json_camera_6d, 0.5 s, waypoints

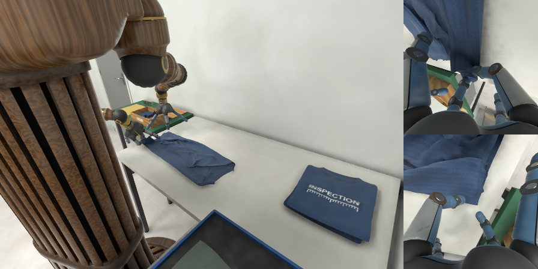R -256 -63 1498, 10 91 41, -26 -37 89, 43, tips 0 -31 179, 145 0 159, 0 31 179, -146 0 157. L -407 37 1396, 24 51 83, 1 85 -52, 0, tips 0 14 177, 116 0 177, -1 -6 179, -116 0 177. Base. Camera 694, -8 -88 -47
{"right": {"position": [-0.256, -0.063, 1.498], "rotation": [-0.961, 0.192, -0.201, -0.260, -0.371, 0.891], "gripper": 0.043, "thumb": [0.000, -0.031, 0.179], "index": [0.145, 0.000, 0.159], "middle": [0.000, 0.031, 0.179], "ring": [-0.146, 0.000, 0.157]}, "left": {"position": [-0.407, 0.037, 1.396], "rotation": [0.970, -0.133, -0.202, 0.008, 0.853, -0.522], "gripper": 0.000, "thumb": [0.000, 0.014, 0.177], "index": [0.116, 0.000, 0.177], "middle": [-0.001, -0.006, 0.179], "ring": [-0.116, 0.000, 0.177]}, "base": [0.000, 0.000, 0.000]}

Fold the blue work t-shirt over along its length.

{"right": {"position": [-0.260, -0.056, 1.501], "rotation": [-0.960, 0.198, -0.196, -0.258, -0.366, 0.894], "gripper": 0.043, "thumb": [0.000, -0.032, 0.179], "index": [0.147, 0.000, 0.157], "middle": [0.000, 0.032, 0.179], "ring": [-0.146, 0.000, 0.157]}, "left": {"position": [-0.407, 0.037, 1.396], "rotation": [0.971, -0.133, -0.200, 0.009, 0.852, -0.523], "gripper": 0.000, "thumb": [0.000, -0.006, 0.164], "index": [0.116, 0.000, 0.177], "middle": [0.000, 0.028, 0.152], "ring": [-0.116, 0.000, 0.176]}, "base": [0.000, 0.000, 0.000]}
